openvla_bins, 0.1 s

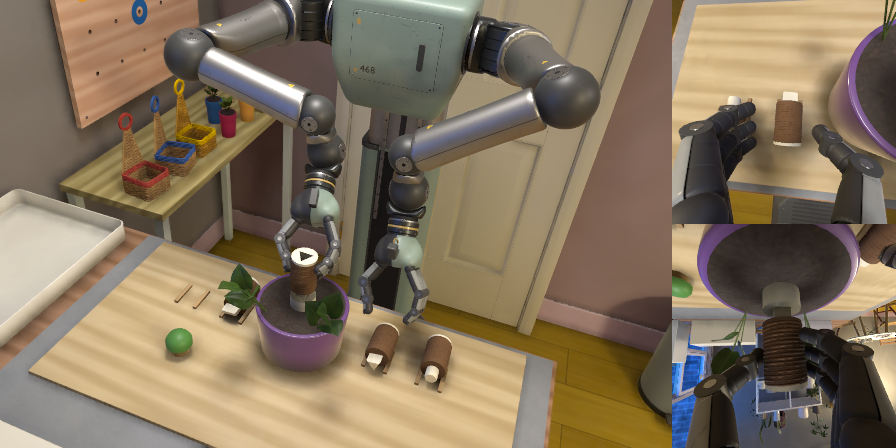R -57 77 1080, -16 94 -30, 99 14 -8, 41, tips 0 -30 144, 23 25 146, 0 29 146, -23 27 146. L 103 165 1131, -16 99 1, -93 -15 33, 65, tips 0 42 145, 23 -40 146, 0 -40 146, -23 -40 146. Base. Camera 901, 6 -81 -59

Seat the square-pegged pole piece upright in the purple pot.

128 130 129 128 128 128 54 128 128 128 128 128 128 128 128 128 128 128 128 128 128 128 128 128 128 132 128 128 128 128 128 128 128 128 128 128 128 128 128 128 128
